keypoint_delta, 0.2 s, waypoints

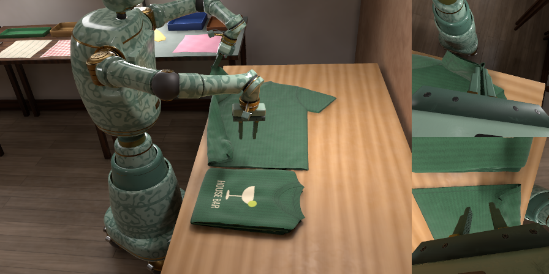R 67 861 1269, -9 100 2, -100 -9 -1, 38. L -32 814 1795, -48 88 8, 13 -2 99, 4. Base. Camera 993, -5 56 83, 100 10 0

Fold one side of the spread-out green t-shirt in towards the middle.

R500500500 L506496498499499506501501496 B500500500
